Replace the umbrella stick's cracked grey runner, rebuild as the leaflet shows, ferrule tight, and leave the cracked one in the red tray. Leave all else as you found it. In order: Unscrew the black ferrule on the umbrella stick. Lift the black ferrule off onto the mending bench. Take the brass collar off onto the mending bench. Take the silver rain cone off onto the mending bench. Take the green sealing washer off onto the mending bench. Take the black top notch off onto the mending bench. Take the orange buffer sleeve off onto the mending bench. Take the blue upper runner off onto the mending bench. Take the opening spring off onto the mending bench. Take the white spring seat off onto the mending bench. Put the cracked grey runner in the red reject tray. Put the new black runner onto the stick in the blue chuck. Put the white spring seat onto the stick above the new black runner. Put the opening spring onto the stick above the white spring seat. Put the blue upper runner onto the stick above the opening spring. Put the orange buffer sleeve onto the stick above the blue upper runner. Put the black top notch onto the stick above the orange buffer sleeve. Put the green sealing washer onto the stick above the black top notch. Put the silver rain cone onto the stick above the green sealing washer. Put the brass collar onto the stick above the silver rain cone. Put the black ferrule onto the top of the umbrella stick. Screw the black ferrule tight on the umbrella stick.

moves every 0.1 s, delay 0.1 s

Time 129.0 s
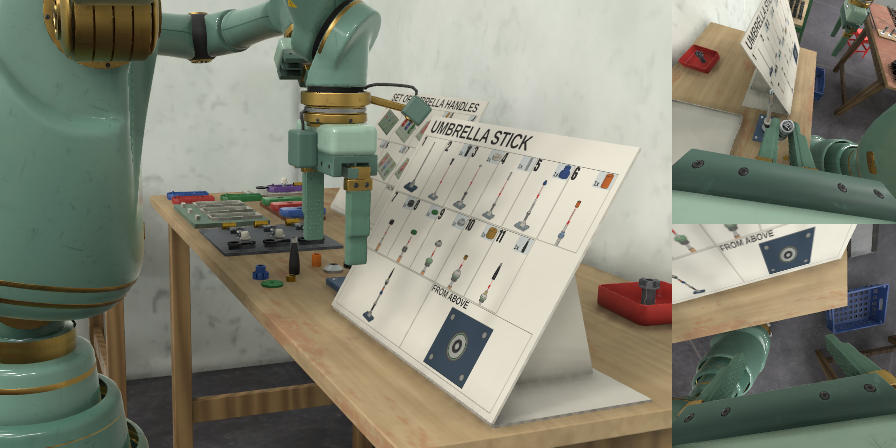C511 R499550469500600499536499407110e465442434 L498520577526569432407500464014e436494668

L526495471
L518505480
L509515490499500499500
L503523497
L500531501
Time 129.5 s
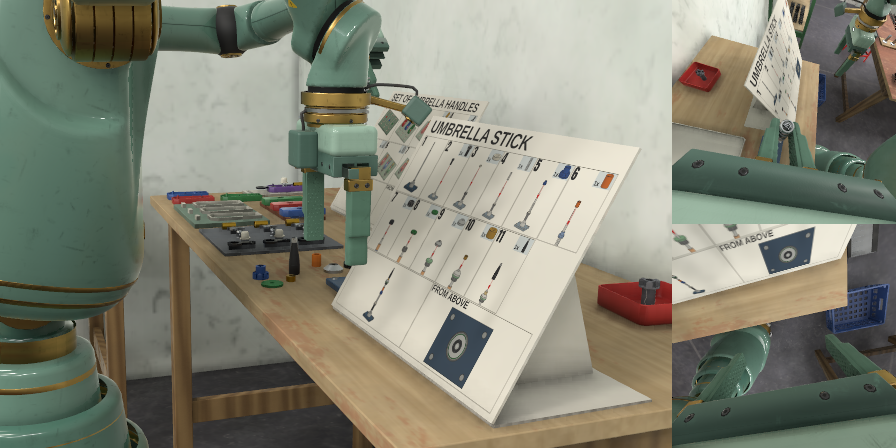C511 R499550469500600499536500407110e465442434 L510519564526568432407500464014e450493657

L499533501
L499522501
hold
hold
hold
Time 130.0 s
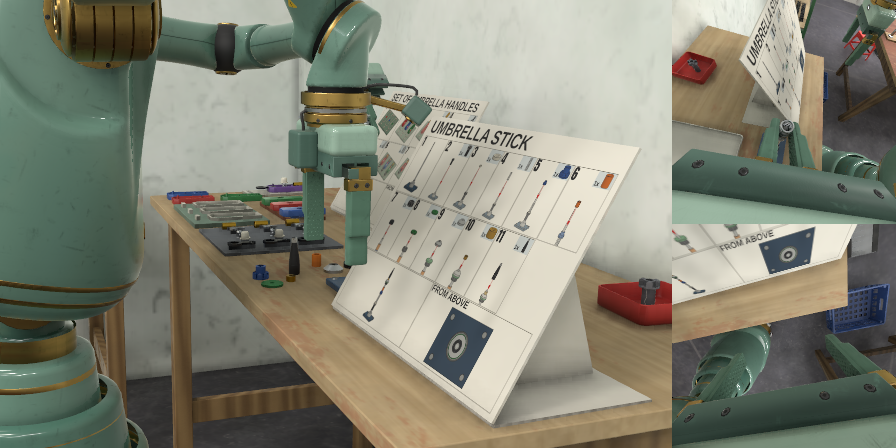C511 R499550469500600499536500407110e465443434 L510531565526568432407500464014e449500657

L500499499
hold
L500504500
L500509500
L500507500
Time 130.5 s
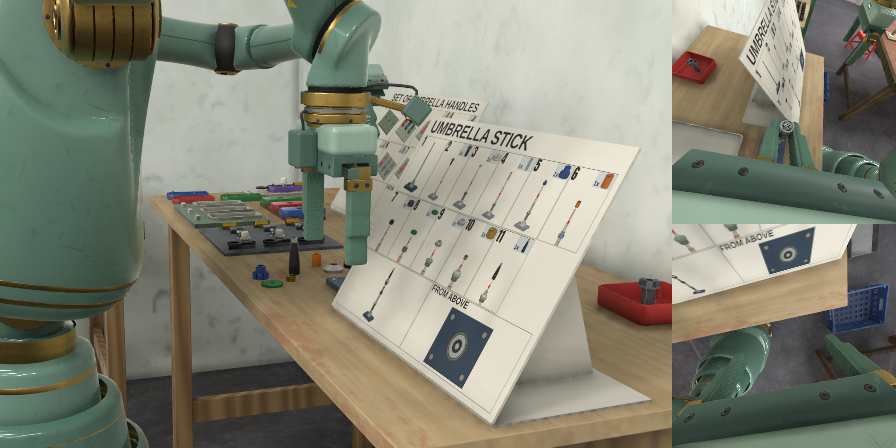C511 R499550469500600499536500407110e465442434 L510532564526568432407500464014e449500657

hold
hold
L499512500
L499525500
L500536500
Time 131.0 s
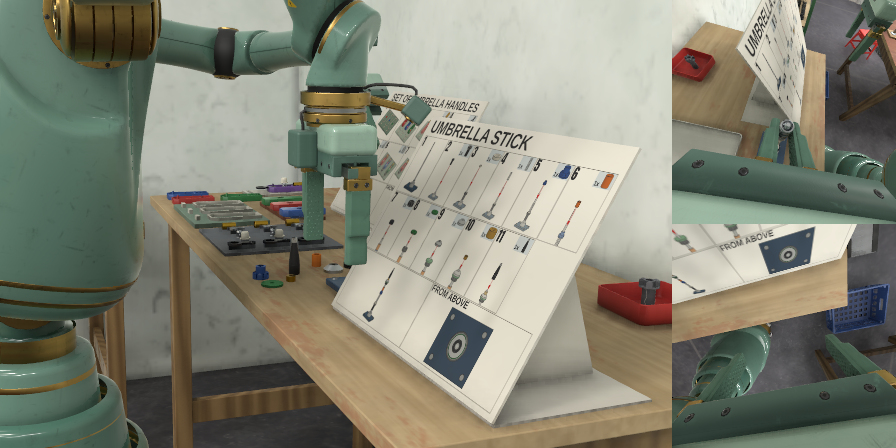C511 R499550469500600499536500407110e465442434 L510535564526568432407500464014e449502657

L500542500
L500542500
L500538500
L500527501
L499517501
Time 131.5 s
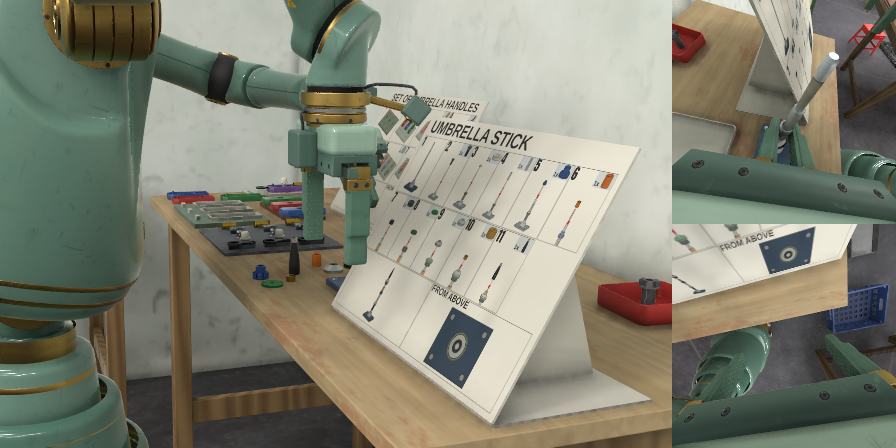C511 R499550469500600499536500407110e465443434 L510555564527568431407500464014e447513655

L500508500
hold
hold
L500500500
L500500500501500500527
hold
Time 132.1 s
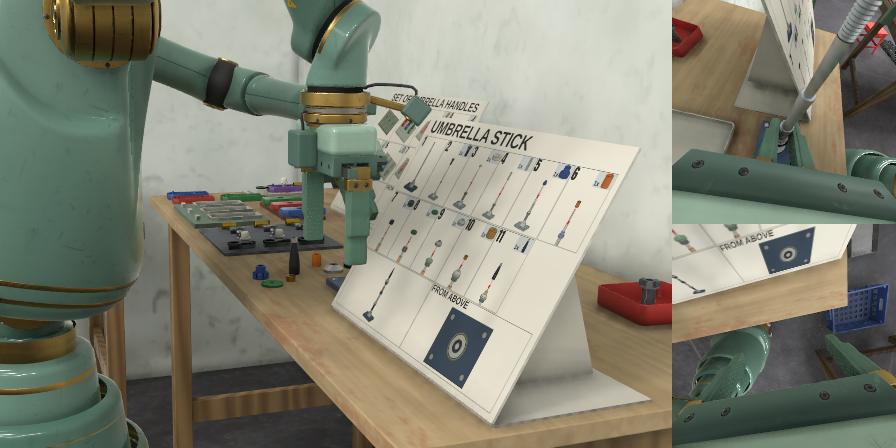C511 R499550469500600499536500407110e465443434 L510560564527568432407500464014e446516655

hold
L499499500
L498499501
L495498508
L490498517
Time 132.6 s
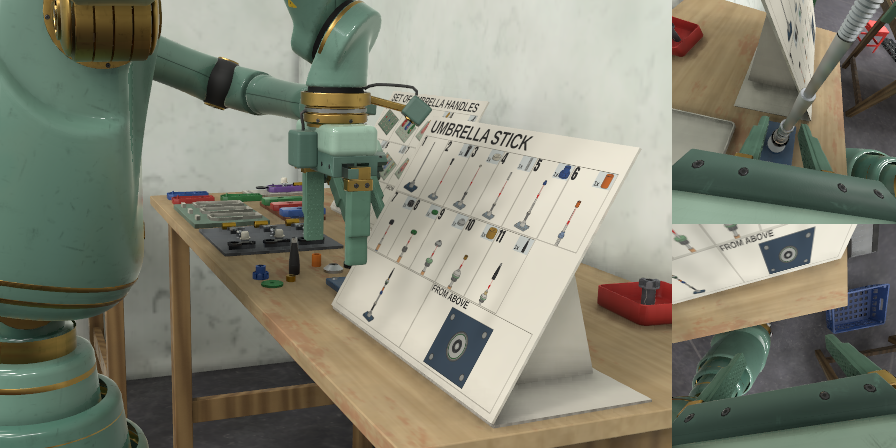C511 R499550469500600499536500407110e465443434 L510560565527568432407500464041e446515655

L479498525e477494523
L468500529e468494528
L459503526e463496528
L454508520
L453513513
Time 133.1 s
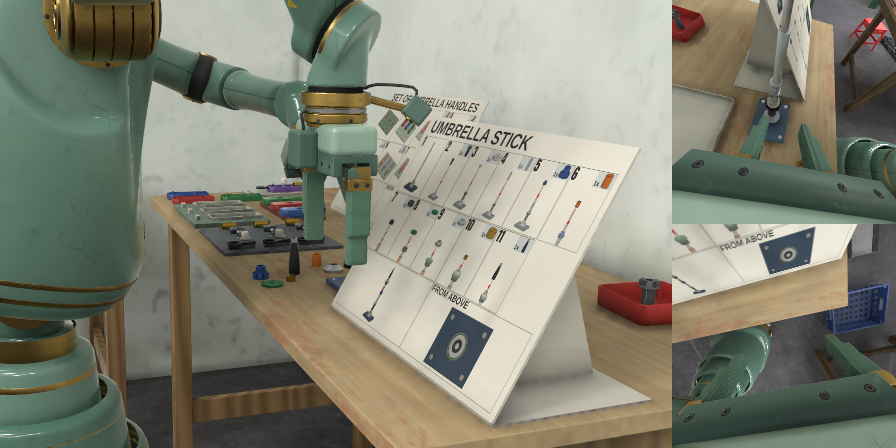C511 R499550469500600500536500407110e465443434 L497560577527568432407501464041e433513666

L453518507
L456525503
L462530501
L474531499
L486526499
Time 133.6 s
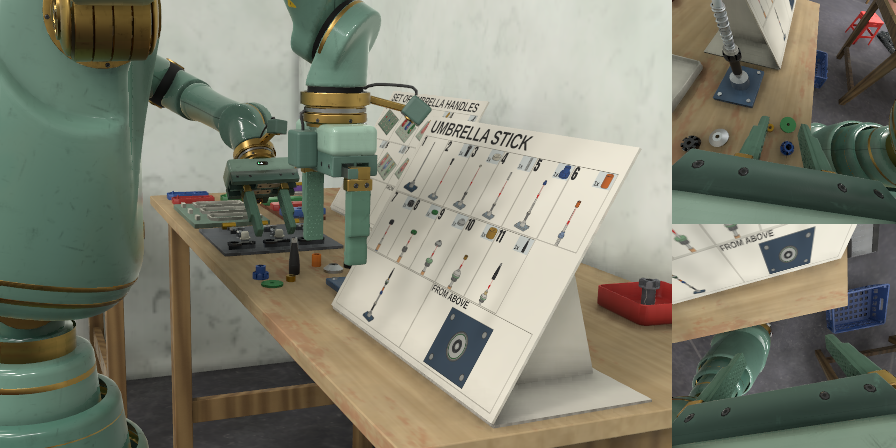C511 R499550469500600500536500407110e465443434 L474571580527568432407500464041e415517673

L495515500
L498505500
hold
hold
L500506500
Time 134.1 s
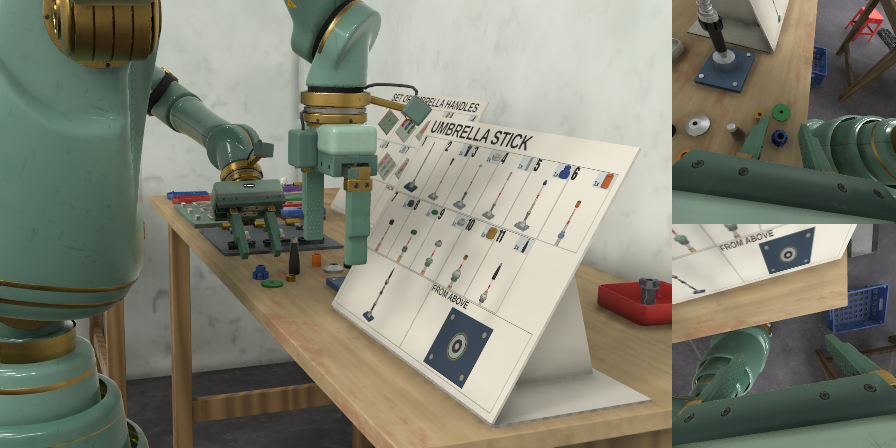C511 R499550469500600499536500407110e465442434 L471578580526568432407500464041e413520672

L500512500
L499512500
L499508500
L499504500
hold
